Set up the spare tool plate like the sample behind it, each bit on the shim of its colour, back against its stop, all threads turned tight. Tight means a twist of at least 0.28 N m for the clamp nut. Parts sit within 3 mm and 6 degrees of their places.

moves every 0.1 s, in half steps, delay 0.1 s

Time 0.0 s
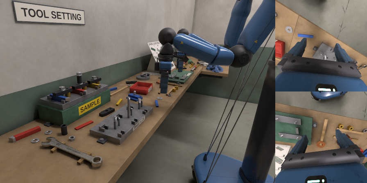C519 R572565555500600500490500401094e647531551 L530564447500600500490500401094e608524445

hold
L509500500501500502500
L522504501500500504460
L543506503501500508460
L563510504501500513460
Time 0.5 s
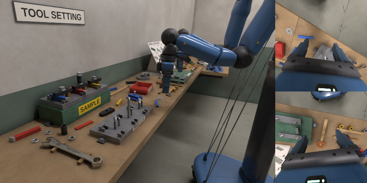C519 R571565555500600500490500401094e647531551 L533565447498600500490500401073e611525445

L567510503500500515465
L555508501502500514500
L549508502501500513500
L552510503501500513500
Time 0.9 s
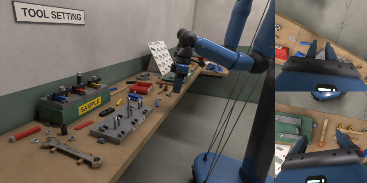C519 R572564555500600500490500401094e647531551 L546567448487599502490500401031e629530444

L558510502502500514500
L563510502502500514500
L554508502500500511500
L537504503501500506500
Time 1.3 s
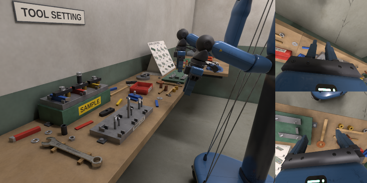C519 R571565555500600500490500401094e647531551 L559569448477597503490500401031e648531443

L518502501500500504500
L504502500
hold
hold
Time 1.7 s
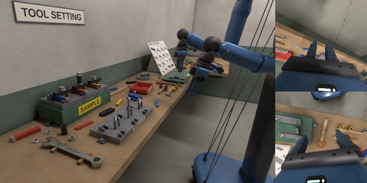C519 R572565555500600500490500401094e647531551 L563570449474596502490500401031e656531443

hold
B502498496
B508494485
B516488471
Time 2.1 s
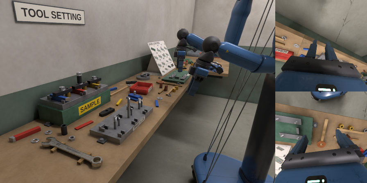C519 R572564556500600500489500401094e647531552 L562570450474596503489500401031e655531443

B524482459
L493502508499500498500 B530477449
B533474443
B533473440
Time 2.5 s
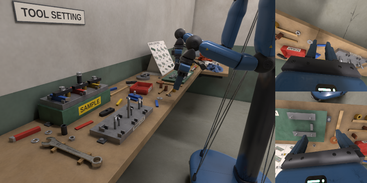C519 R571564579500600500476500403094e646531562 L547570474475597507475500403031e641531454

B531474442
B528477448
B523481457
B517486468
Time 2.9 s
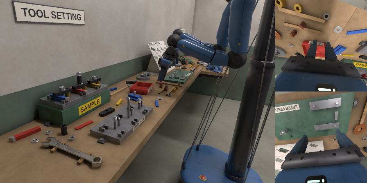C519 R574565608500600500460500409094e645531579 L533570509476597510460500409031e621531473

B509492482
hold
hold
hold
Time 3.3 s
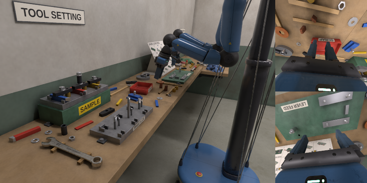C519 R577565616500600500455500411094e646531585 L531570519477597511455500411031e616531481

hold
hold
hold
hold
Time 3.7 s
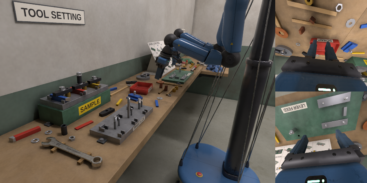C519 R577564614500600500455500410094e647531584 L531570518477597512455500411031e616531480

hold
hold
hold
R507500513500502500500 L513500499
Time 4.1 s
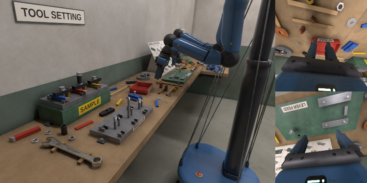C519 R577565615500600500455500410094e646531584 L531570518477597511455500411031e616531480

R513502533500506500500 L530502501
R527506561500514500500 L555504504
R539506585500522500460 L578506504
R549508603500530500460 L593510503
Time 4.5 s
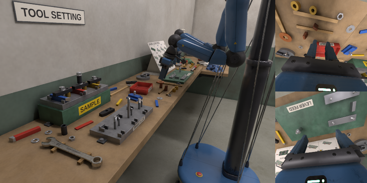C519 R581566624500600500449500414094e647531585 L540571518477597511455500410031e621530477

R552508615500534500460 L595518502
R555508620501538499460 L574528500
R553510622501540499464 L547536502
R552510623501542499500 L521534501
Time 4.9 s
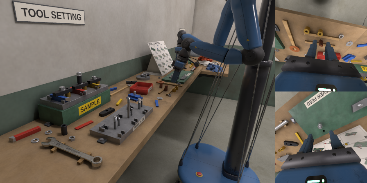C519 R593567649500600499428499431054e644530591 L558575518476597511455500410031e633525464

R552510623501542499500 L507526501
R555510623503544500500 L501512501
R555508623503544500500
R556508622501540499500
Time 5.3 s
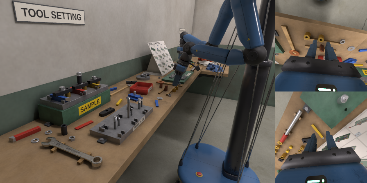C519 R604570676499600499410499457033e641528604 L559580519477597511455500410031e635524461

R555510620501538499500
R551514616501536499500
R546520609501530499500
R538528586503522500500
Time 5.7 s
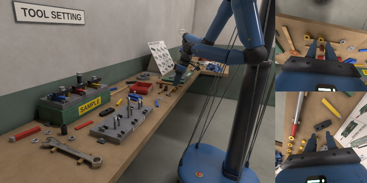C519 R616573701500600499401500484033e640520623 L559580519477597512455500411031e635524461

R527532561503516500500
R514530531
R503522511
R499512501
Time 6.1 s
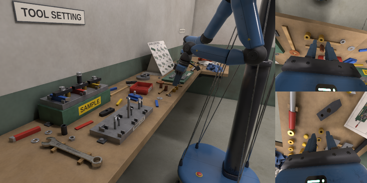C519 R621580712500600500400500493033e641513635 L559580519477597511455500411031e635524461

R499504499500502500500
hold
hold
L500510500
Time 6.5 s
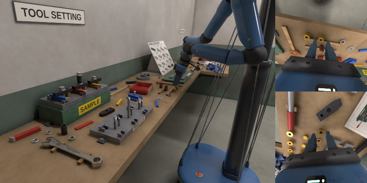C519 R621581712500600500400500494033e640512636 L559580519477597511455500411031e635524461

L500522500
L500532500
L500538500
L500530500
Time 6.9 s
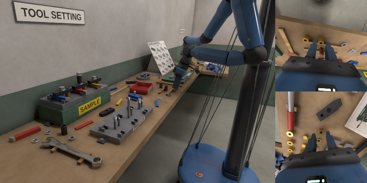C519 R621581712500600500400500494033e640512636 L559585519477597511455500411031e634524461

L500518500
L500508500
hold
hold
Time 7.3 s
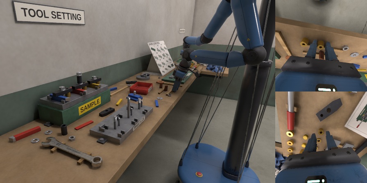C519 R621581712500600500400500494033e640512635 L559589519477597511455500411031e634524461

L500500500500500500486
hold
hold
hold
L500500500500500500492
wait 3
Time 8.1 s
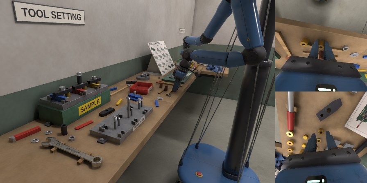C519 R621581712500600500400500494033e640512636 L559589519477597511455500411021e634524461

R500510500 L500488500
R501520501 L500474500
R501528501 L501466501500504500500
R500534500 L503458503500512500500
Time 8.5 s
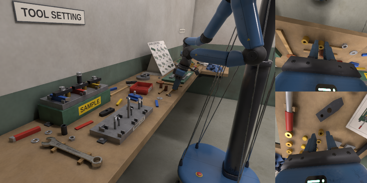C519 R621584713500600500400500494033e640512636 L559585519477597512455500411021e634524461

R500528500 L504446510500530500500
R500516500501500501482 L506438517499550501500
R500506500 L507440524499566501500
L510450527499576501500
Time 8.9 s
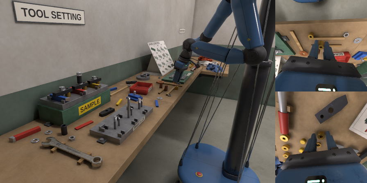C519 R621589713500600500400500494033e640511637 L560574522480597517432499427021e635524462

L510462524500574503500
L508472523500566503500
L508476520500560503500
R500500500500500500493 L508478517500558503500
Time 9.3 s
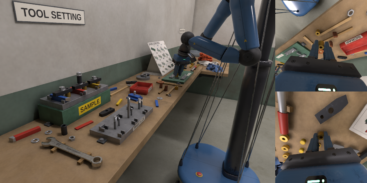C519 R621589713499600500400499494021e640511637 L562566527490596525404497472021e632526465

L508474520500566503500
R500500500500500500504 L511470523500572503500
L510472524501564501500
L508476520500552500500
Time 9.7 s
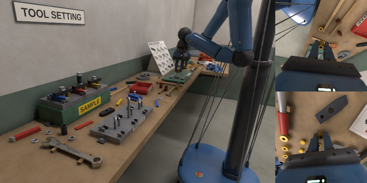C519 R621589713500600500400500494020e640511637 L565560531501596527403495522021e626528470

L506482514500536500500
L506488508501522501500
L504494504
L501498501500502500500
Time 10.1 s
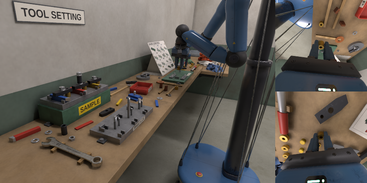C519 R621589713500600500400500494021e640511637 L566556534507596527411494545021e621530473

hold
hold
hold
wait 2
R500486500
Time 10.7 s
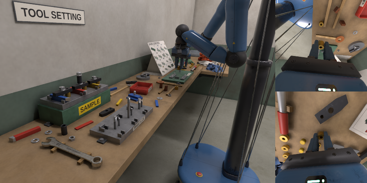C519 R621589713500600500400500494021e640511637 L566556534507596527411494545021e620530473

R500468497
R497444489
R493428470
R486430438499502499500
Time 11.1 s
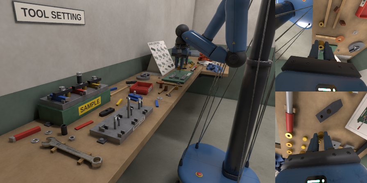C519 R621580711499600500400499494021e641513634 L566556534507596526411495545021e620530473

R479444405499504499500
R475464387500506500500
R473482380500508500500
R471494377497508500500
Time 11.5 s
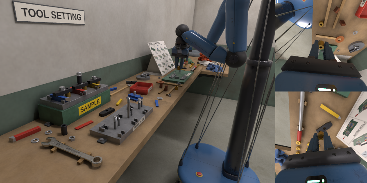C519 R616570690500600501400500498021e642523618 L566556534507596526411495545021e620530473

R471498377497506500500
R472498378497508500500
R473498377499508501500
R472498375500508500500
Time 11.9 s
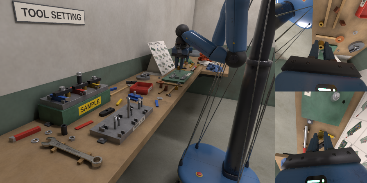C519 R610569664500600501400500504021e646530598 L566556534507596526411495545021e620530473

R472498375499508499500
R471498377497508500500
R472500378499508501500
R473500377499508501500 L500498500
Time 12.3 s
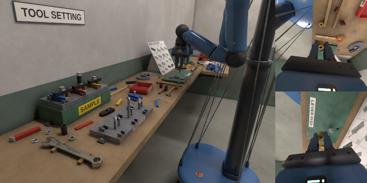C519 R603568637500600501400500510021e654532582 L566556534507596527411494545021e620530473

R473498377499508501500
R472498378499508501500
R472498378497508500500
R472500384497506500500
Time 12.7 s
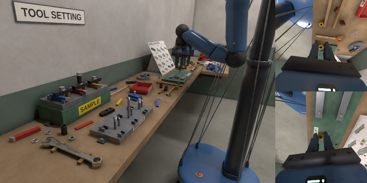C519 R598567611500600501401500516021e665531575 L566556534507596527411494545021e620530473

R475504392499504501500
R479506411499504501500
R485508431497504500500
R489510455
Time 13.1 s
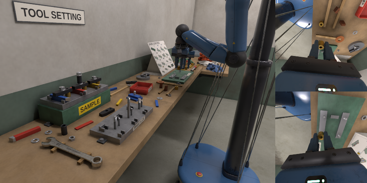C519 R593568589500600501402500519021e669530579 L566556534507596527411494545021e620530473

R492512475
R497508489
hold
hold
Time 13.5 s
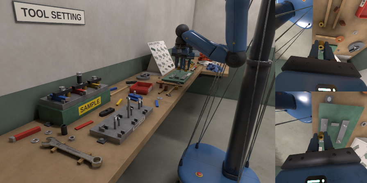C519 R591570585500600500402500520021e669530580 L566556534507596527411494545021e620530473

hold
B500501500
B501505500
B501510500
B502516500
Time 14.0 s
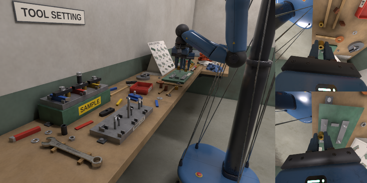C519 R591570584500600500402500519021e668530580 L565556534507596526411494545021e620530473

B502522500
B503528500
B503532500
R497498497 B503536500
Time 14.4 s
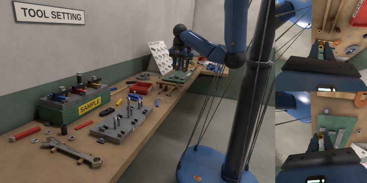C519 R585570575500600500402500519021e664530572 L560556525507596526411494545021e615530465

B504541500
B504545500
B505549500
B505551500
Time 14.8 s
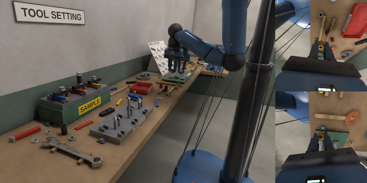C519 R575570559500600500402500519021e654530557 L550556509507596526411494545021e606530450

B505555500
B505558500
B506560500
B506560500
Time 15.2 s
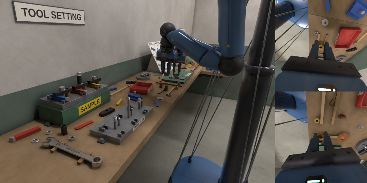C519 R562570538500600500402500519021e641530536 L537556487507596526411494545021e593530429

B506562500
B506563500
B506563500
B506562500
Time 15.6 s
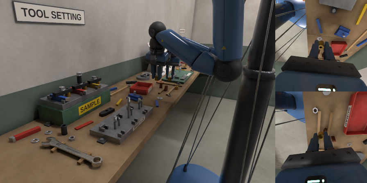C519 R547570514500600500402500519021e627530513 L522556464507596526411494545021e578530406

B505561500
B505560500
B505559501
B506557500
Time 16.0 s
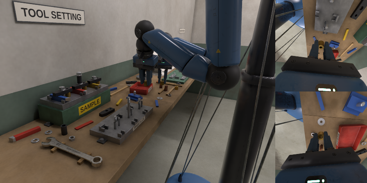C519 R533570491500600500402500519021e612530490 L508556441507596527411494545021e564530383

B505553500
B505550500
B505547500
B504543500
